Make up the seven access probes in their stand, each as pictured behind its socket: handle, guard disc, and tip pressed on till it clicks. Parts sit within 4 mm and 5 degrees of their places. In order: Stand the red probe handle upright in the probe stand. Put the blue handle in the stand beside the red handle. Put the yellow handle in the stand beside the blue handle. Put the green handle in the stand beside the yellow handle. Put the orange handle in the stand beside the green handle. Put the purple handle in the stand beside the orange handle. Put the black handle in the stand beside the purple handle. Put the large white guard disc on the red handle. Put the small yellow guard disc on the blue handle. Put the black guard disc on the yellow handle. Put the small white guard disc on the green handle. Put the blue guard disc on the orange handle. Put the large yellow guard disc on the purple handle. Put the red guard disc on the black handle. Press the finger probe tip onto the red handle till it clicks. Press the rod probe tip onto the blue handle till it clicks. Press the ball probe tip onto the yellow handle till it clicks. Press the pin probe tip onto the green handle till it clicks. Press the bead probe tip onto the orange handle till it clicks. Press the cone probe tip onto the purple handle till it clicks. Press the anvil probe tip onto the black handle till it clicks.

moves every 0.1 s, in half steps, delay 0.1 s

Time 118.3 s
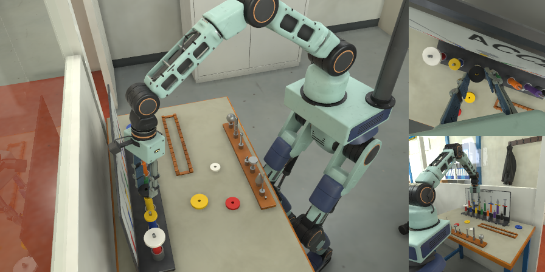C542 R451697423489599490425498566044e527589470

R500524500
R500520500
R500512500
R500506500
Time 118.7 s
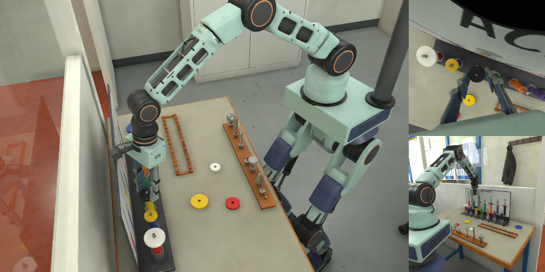C542 R451702423489599490425499566044e526591469

hold
hold
R500500500500500500510
R500500500500500500508
hold
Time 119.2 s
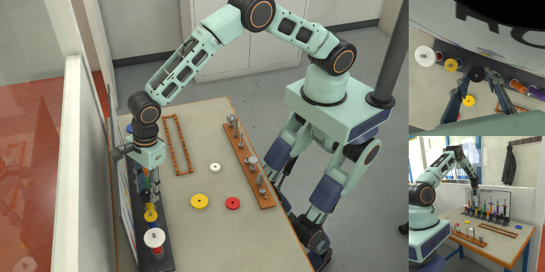C542 R451703423489599490425498566044e525592469

hold
R503494501
R506486505
R519482519
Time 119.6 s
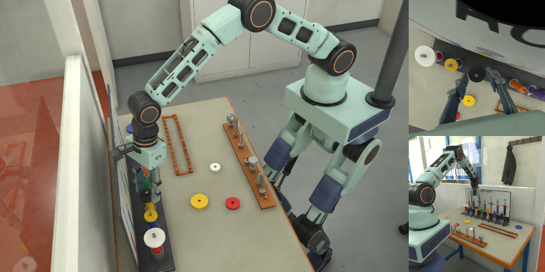C542 R452702423489599490425498566052e526591469

R538486540
R555496560
R569506573
R577512576499498498500
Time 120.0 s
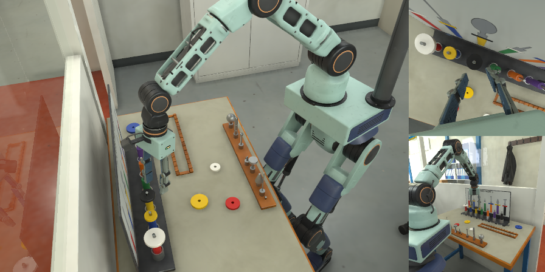C542 R459700431489599490425498566052e531583474

R577518578
R575524579
R577526576
R577530576
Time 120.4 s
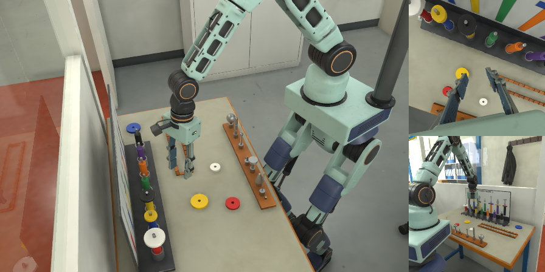C542 R476704448489599489424499565052e539573484

R574534575
R568540571
R562542564
R552544553502502499500
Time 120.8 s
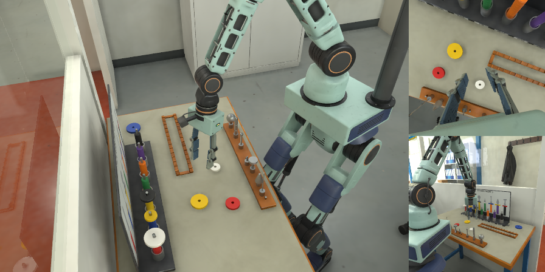C542 R492711463489599489424499565052e543568491

R536542535502504499500
R521536519
R507528508
R501518502
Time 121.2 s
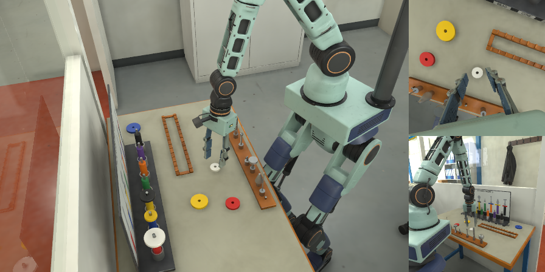C542 R501720472489599490425498567052e540570493

hold
hold
hold
hold
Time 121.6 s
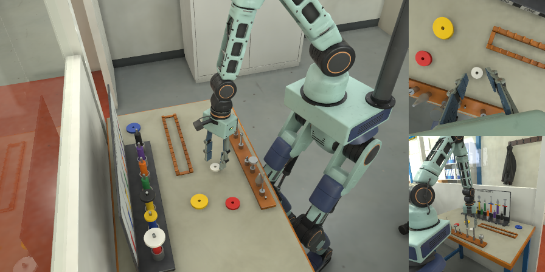C542 R501722472489599490425498566052e538572493

R500510500499500498495
R500522500
R498524501
R499516498
